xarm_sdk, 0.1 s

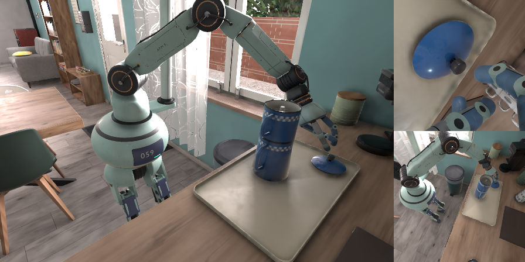R 615 361 78, 67 -4 -75, 75 -3 67, 42, tips 0 34 130, 23 14 146, -23 13 147. Base. Camera 788 -374 463, -65 59 -47, 67 74 1
arm.set_servo_cartesian([615.0, 360.6, 77.6, 138.2, 0.4, 87.2])
arm.set_gripper_position(254)
arm.move_thumb(0.0, 33.9, 129.8)
arm.move_index(23.0, 13.7, 146.5)
arm.move_middle(-23.4, 13.4, 147.1)
base.move(0.0, 0.0, 0.0)

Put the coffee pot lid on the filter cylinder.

arm.set_servo_cartesian([617.1, 361.6, 71.7, 137.9, 0.2, 87.2])
arm.set_gripper_position(252)
arm.move_thumb(0.0, 34.0, 129.7)
arm.move_index(23.0, 13.6, 146.5)
arm.move_middle(-23.2, 13.5, 147.3)
base.move(-0.2, -0.1, 0.0)
